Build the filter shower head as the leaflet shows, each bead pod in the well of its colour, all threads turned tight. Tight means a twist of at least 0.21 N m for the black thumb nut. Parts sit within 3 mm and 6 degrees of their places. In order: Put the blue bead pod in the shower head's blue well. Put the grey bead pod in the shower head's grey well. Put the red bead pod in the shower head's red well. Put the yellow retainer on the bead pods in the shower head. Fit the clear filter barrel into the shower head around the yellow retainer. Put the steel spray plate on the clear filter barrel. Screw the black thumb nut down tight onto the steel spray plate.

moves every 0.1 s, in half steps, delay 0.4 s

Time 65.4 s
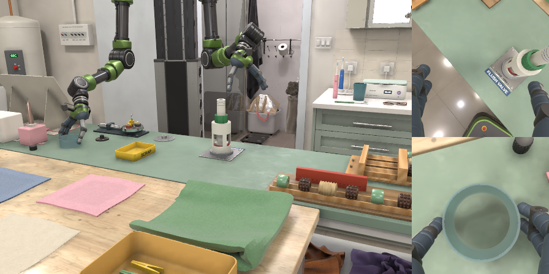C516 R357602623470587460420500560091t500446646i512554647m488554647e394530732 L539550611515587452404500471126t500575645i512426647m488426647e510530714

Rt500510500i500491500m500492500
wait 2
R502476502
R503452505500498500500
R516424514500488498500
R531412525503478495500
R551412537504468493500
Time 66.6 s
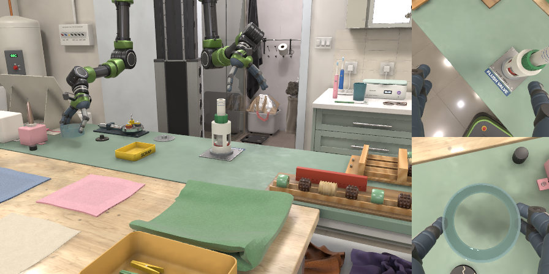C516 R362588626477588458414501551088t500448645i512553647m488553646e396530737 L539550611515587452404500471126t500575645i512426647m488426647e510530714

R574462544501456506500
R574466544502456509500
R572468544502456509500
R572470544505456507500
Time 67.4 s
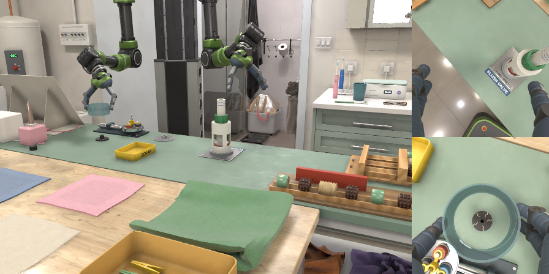C516 R388571642496588454400495500088t500448645i512553647m488553646e401530749 L540550611515587452404500471126t500575645i512426647m488426647e510530714

R573506560500458492500
R570526564496458489500
R562544562494462489500
R545562548496472491500
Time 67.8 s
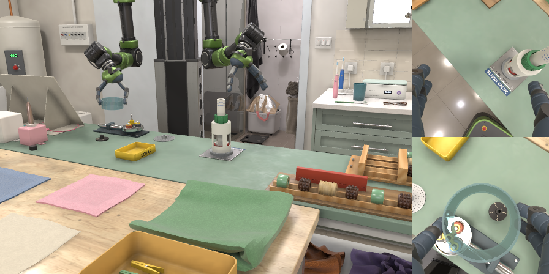C516 R401568650507589455404495473088t500448645i512553647m488553646e401530754 L540550610515587452404500471126t500575645i512426647m488426647e510530714

R526574530497482493500
R511582515
R503582505
R500566502
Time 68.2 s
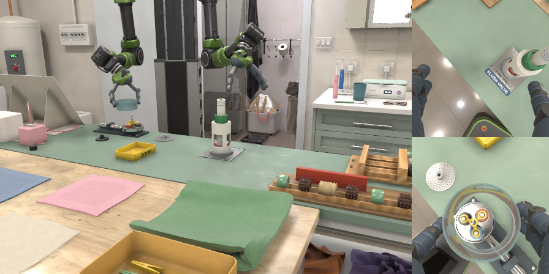C516 R413575661523587456412499452088t500448645i512553647m488553646e402528761 L540550611515587452404500471126t500575645i512426647m488426647e510530714

R498548502
R499526504
R499510504
hold
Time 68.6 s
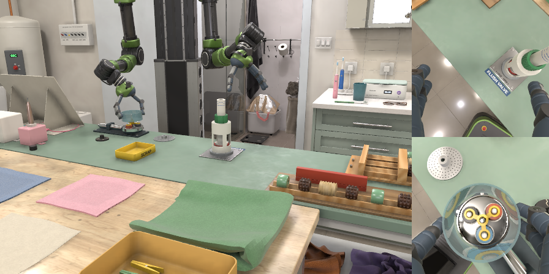C516 R415589662526586457414500449088t500448645i512553647m488553646e402528761 L539550610515587452404500471126t500575645i512426647m488426647e510530714

hold
hold
R500500502
R500502502
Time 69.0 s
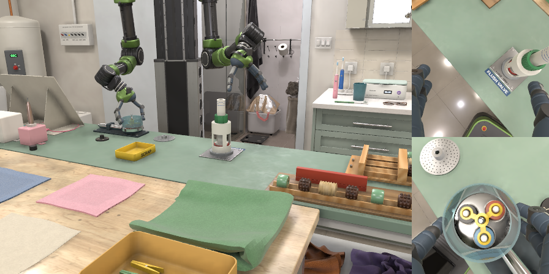C516 R415592662526587457414500449088t500448645i512553647m488553646e402529760 L540550611515587452404500471126t500575645i512426647m488426647e510530714

R498506502
R498508502
R500510502
R500510502
R500510502
hold
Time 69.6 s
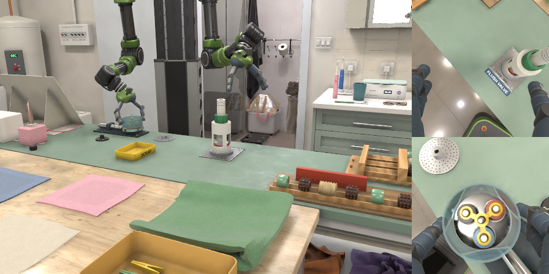C516 R414593662526587457414500449088t500448645i512553647m488553646e402529760 L540550610515587452404500471126t500575645i512426647m488426647e510530714

hold
hold
Rt500508500i500494500m500494500
Rt500503500i500498500m500498500
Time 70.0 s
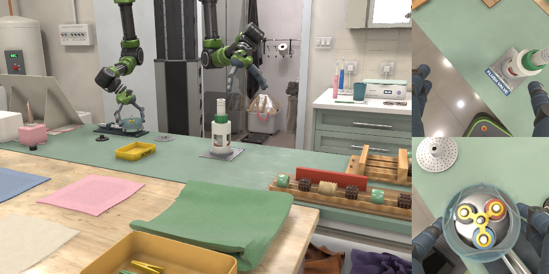C516 R414595662526587457414500449088t500448645i512553647m488553646e402529760 L540550610515587452404500471126t500575645i512426647m488426647e510530714

Rt500499500i500501500m500501500
Rt500498500i500502500m500502500
Rt500497500i500503500m500503500
Rt500496500i500504500m500504500
Rt500496500i500502500m500502500
Rt500498500
R500496502
R500476502
R500454502
R502436502
R506430499502502502500
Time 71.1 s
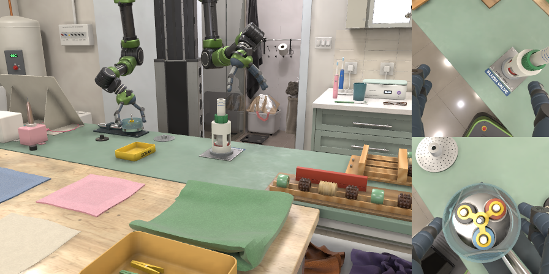C516 R414595662526587457414500449098t500442645i512557646m488557646e402529760 L540550610515587452404500471126t500575645i512426647m488426647e510530714

R525434487507506506500
R549442472512510509500t500505500i500495500m500495500
R575460455515514507500t500513500i500488500m500487500
R596478445517518506500t500513500i500488500m500487500
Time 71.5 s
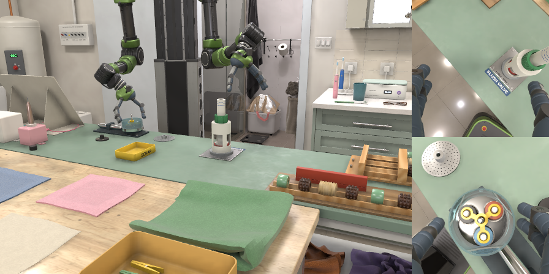C516 R415587662526587457414500449098t500442645i512557646m488557646e402528761 L540550610515587452404500471126t500575645i512426647m488426647e510530714

R605502440518518504500t500513500i500488500m500487500
R605516440522516503500t500513500i500488500m500487500
R595528447527510506500t500512500i500488500m500488500
R584534450532506511500t500512500i500488500m500488500
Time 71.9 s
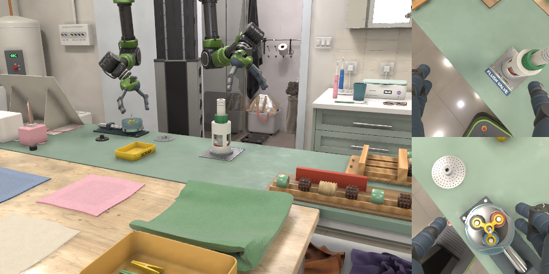C516 R424578657519591462411499455082t500450645i512550646m488549646e398530754 L539550611515587452404500471126t500575645i512426647m488426647e510530714

R575540457536502514500t500510500i500488500m500489500
R565542463536502516500t500502500i500498500m500498500
R549548472532502515500t500506499i500496499m500496499
R535550481524500511500t500501500i500499500m500499500
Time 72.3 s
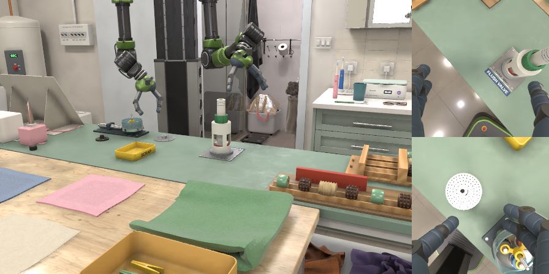C516 R441582646512596475407502463052t500465645i512535646m488534646e400530735 L540550610515587452404500471126t500575645i512426647m488426647e510530714

R518536492515500507500t500503500i500497500m500497500
Rt500500501
Rt500502500m500499500
Rt500506499i500496500m500496500
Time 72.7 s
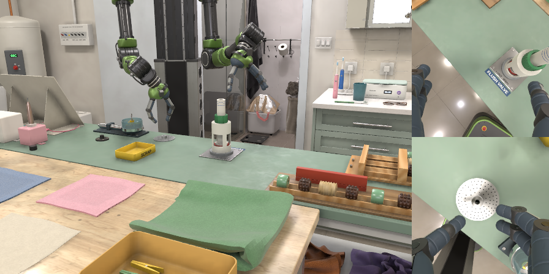C516 R452590640502600495407500464038t500473645i512528646m488527646e407527717 L540550610515587452404500471126t500575645i512426647m488426647e510530714

Rt500499500i500499500m500499500
R498502502t500498500
R498520502
R497538503
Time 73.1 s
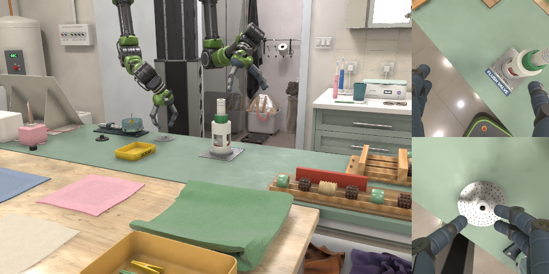C516 R454593639500600500407500464034t500475645i512526646m488525646e408526714 L540550611515587452404500471126t500575645i512426647m488426647e510530714

R497548503
R497546503
R497536503
R497526503
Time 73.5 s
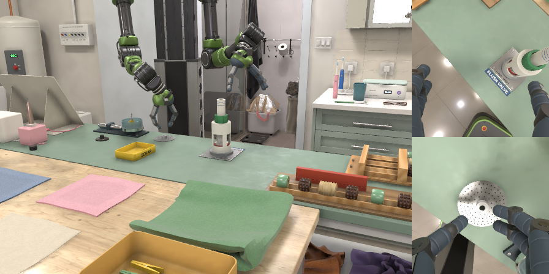C516 R454595639500600500407500464033t500474645i512525646m488524646e408526713 L540550610515587452404500471126t500575645i512426647m488426647e510530714

R498516502
hold
hold
Rt500503500i500496500m500497500
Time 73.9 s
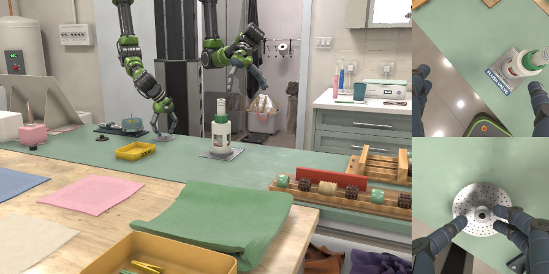C516 R454603640500600500407500464034t500474645i512525646m488524646e409525712 L540550610515587452404500471126t500575645i512426647m488426647e510530714

Rt500511500i500489500m500490500
Rt500502500i500498500m500498500
Rt500501500i500498500m500499500
Rt500500501m500501500
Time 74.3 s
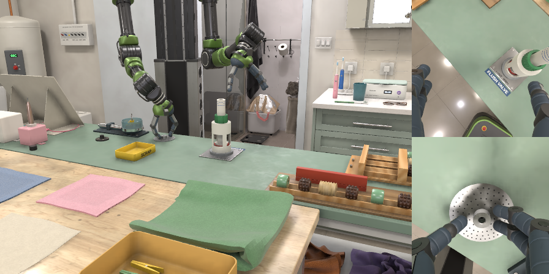C516 R453605640500600500407500464033t500474645i512524646m488524646e409525712 L540550610515587452404500471126t500575645i512426647m488426647e510530714

Rt500505499i500496499m500497499
Rt500503500i500497500m500497500
Rt500504500i500496500m500496500
Rm500497501
Rt500501500i500499500m500501500
